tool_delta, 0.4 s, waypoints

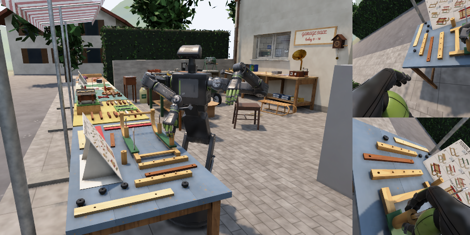R -29 490 1446, 0 100 0, -47 0 -88, 21, tips 15 27 124, 24 62 125, 7 65 125, -10 43 56, -22 42 51. L 332 281 1465, 0 100 0, 47 0 88, 96, tips 15 12 123, 21 -106 124, 4 -106 125, -13 -107 122, -28 -104 102. Base. Camera 592, 0 25 97, 100 0 0

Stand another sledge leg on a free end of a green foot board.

R499500502500500500502t500498500i500502500m500502500r500500500l500500500 L500500500501500500500 B500500500
